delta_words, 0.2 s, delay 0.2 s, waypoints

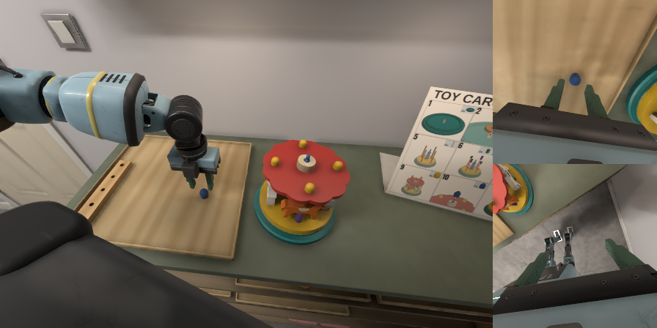R 304 126 6, 0 100 0, 92 0 -39, 110. L -122 428 338, 0 100 0, 99 0 -12, 39. Base. Head 23 46. Camera 490, 0 72 70, 100 0 0

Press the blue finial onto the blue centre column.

R left 1 L down 36 tipaway 0 B501500500
